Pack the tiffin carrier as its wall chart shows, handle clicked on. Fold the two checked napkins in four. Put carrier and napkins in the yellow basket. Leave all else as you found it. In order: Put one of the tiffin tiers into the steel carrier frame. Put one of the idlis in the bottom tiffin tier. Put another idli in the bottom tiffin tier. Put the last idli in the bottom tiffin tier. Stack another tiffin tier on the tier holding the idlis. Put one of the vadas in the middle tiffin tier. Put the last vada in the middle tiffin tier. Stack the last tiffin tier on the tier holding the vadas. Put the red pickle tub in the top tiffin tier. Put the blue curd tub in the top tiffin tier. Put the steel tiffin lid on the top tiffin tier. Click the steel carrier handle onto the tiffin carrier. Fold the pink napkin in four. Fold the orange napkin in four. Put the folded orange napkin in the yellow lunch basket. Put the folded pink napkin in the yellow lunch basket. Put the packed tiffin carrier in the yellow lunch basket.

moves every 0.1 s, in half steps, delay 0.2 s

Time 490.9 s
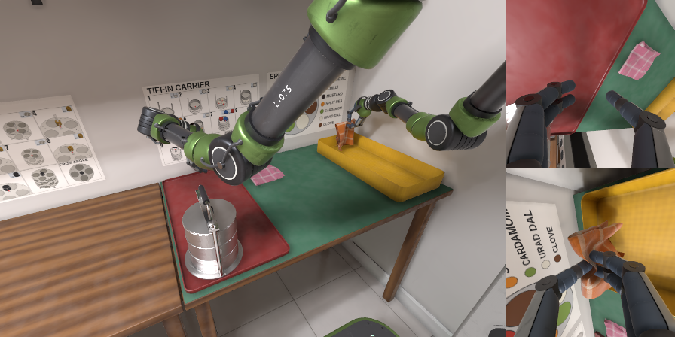C530 R616602535478584550534555424000t500495643i512507645m488507645e637564407 L457598435534593516566465567045t500532646i512470647m488470647e493553358

R499494506497500498500
R500496500
hold
hold
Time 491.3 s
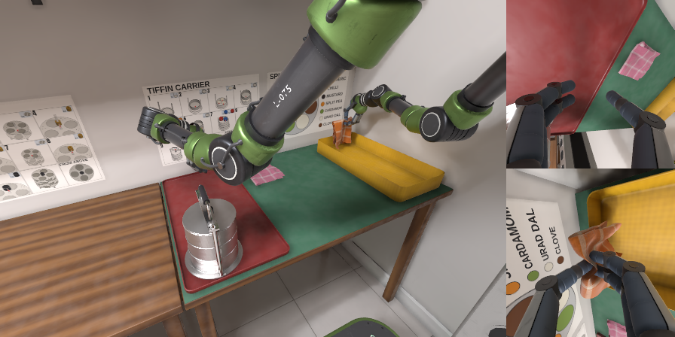C530 R614601539479586546535550421000t500495643i512507645m488507645e636561412 L457598435534593516566465567045t500532646i512470647m488470647e493553358

hold
hold
hold
hold
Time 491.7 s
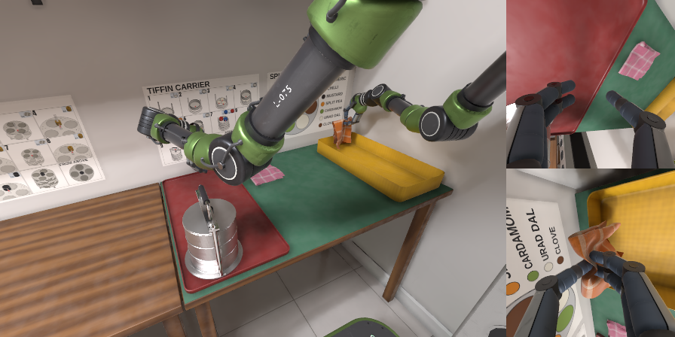C530 R614601539480587546535550421000t500495643i512507645m488507645e636560413 L457598435534593516566465567045t500532646i512470647m488470647e493553358

hold
hold
hold
hold
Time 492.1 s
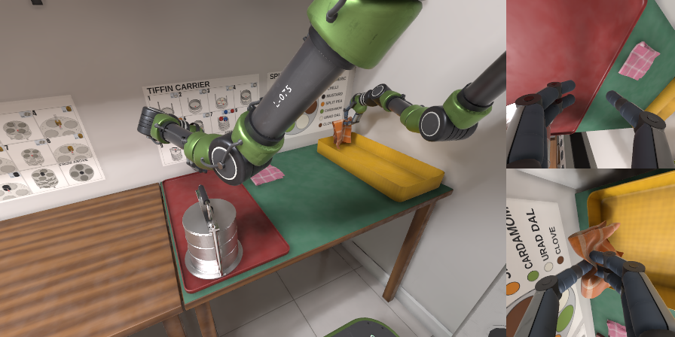C530 R614601539480587546535550421000t500495643i512507645m488507645e636560413 L457598435534593516566465567045t500532646i512470647m488470647e493553358

hold
R498500499507500504500
R498502499513500506500
R497506501520500510500
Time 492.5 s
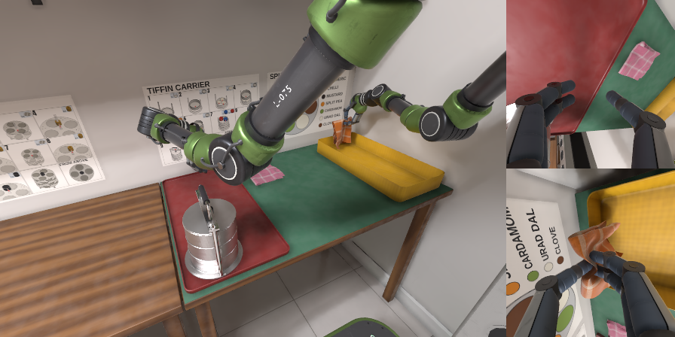C530 R614601539480587546535550421000t500495643i512507645m488507645e636560412 L457598435534593516566465567045t500532646i512470647m488470647e493553358

R496506500524500510500
R496508500526500511500
R496508500528500512500
R496508500529500513500
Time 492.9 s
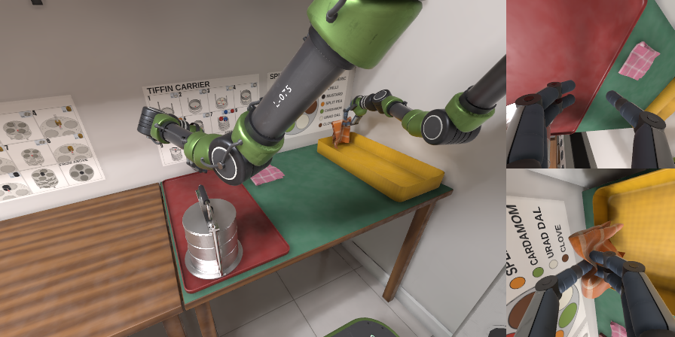C530 R613602539476580555533560427000t500495643i512507645m488507645e637562410 L457598435534593516566465567045t500532646i512470647m488470647e493553358

R496510500529500513500
R497510501529500513500
R498510499528500512500
R499514495526500511500
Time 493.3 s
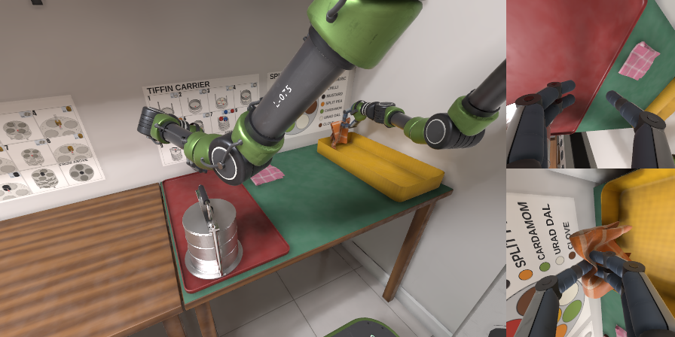C530 R611603540470568567528573438000t500495643i512507645m488507645e637564406 L457598435534593516566465567045t500532646i512470647m488470647e493553358

R501518491524502510500
R506522487520502510500
R510522483518502509500
R514520478513502506500
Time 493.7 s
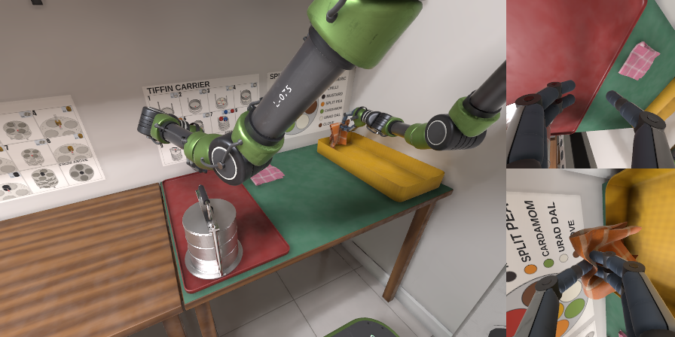C530 R611606539466556575524583449000t500495643i512507645m488507645e637564405 L457598435534593516566465567045t500532646i512470647m488470647e493553358

R515518472510502504500
R516516470508500502500
R515514467
R515512467503500502500
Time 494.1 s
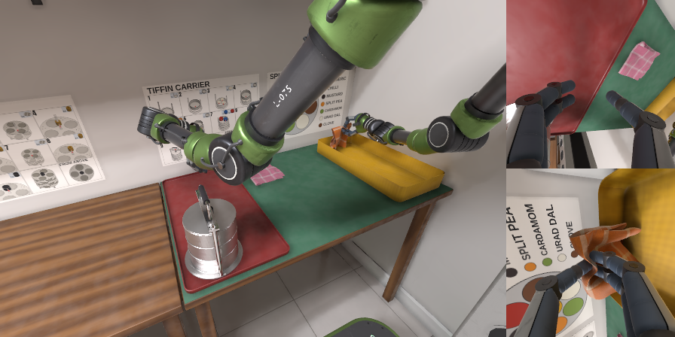C530 R613610536465550580520587455000t500495643i512507645m488507645e638565404 L457598435534593516566465567045t500532646i512470647m488470647e493553358

R514510469503500502500
R513512468
R513514471
R513516471
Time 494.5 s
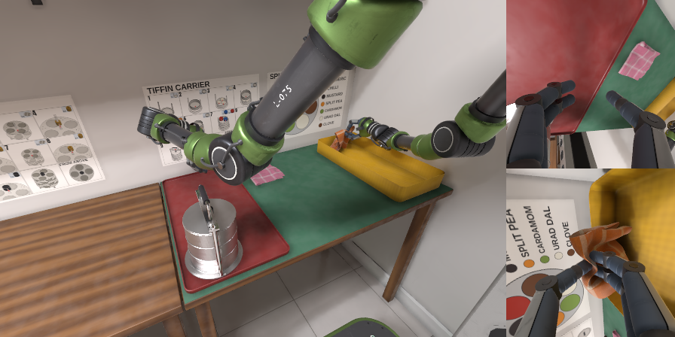C530 R615612531465547581519588457000t500495643i512507645m488507645e639567399 L457598435534593516566465567045t500532646i512470647m488470647e493553358

R514518469
R513518471
R512516472
R510514476
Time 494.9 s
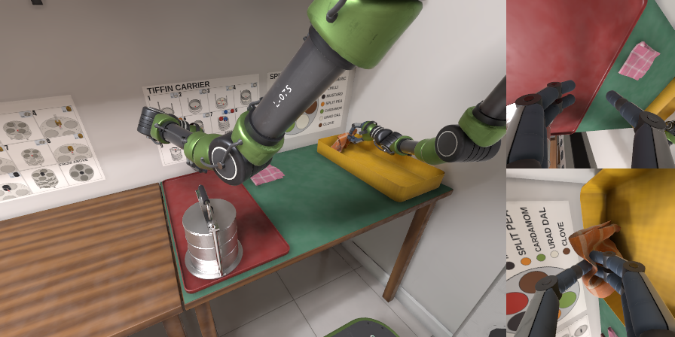C530 R617615526464547581519588457000t500495643i512507645m488507645e639568395 L457598435534593516566465567045t500532646i512470647m488470647e493553358

R509510482
hold
hold
hold
